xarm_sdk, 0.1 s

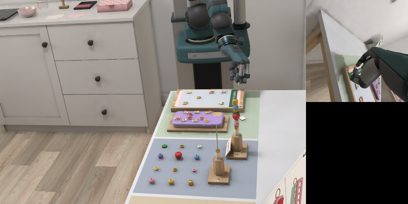R 515 136 43, 33 -10 -94, 84 49 24, 3, tips 18 34 106, 18 58 107, 7 44 67. Camera 1908 85 733, -87 -16 -46, -11 99 -12
arm.set_servo_cartesian([515.0, 136.2, 42.5, 165.6, 14.0, 117.1])
arm.set_gripper_position(24)
arm.move_thumb(17.6, 33.6, 106.2)
arm.move_index(18.3, 58.4, 107.5)
arm.move_middle(6.6, 44.1, 67.0)

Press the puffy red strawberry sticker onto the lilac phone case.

arm.set_servo_cartesian([518.9, 128.9, 42.1, 165.0, 8.4, 111.2])
arm.set_gripper_position(0)
arm.move_thumb(18.3, 35.7, 104.6)
arm.move_index(18.5, 56.0, 106.4)
arm.move_middle(6.6, 44.0, 66.8)
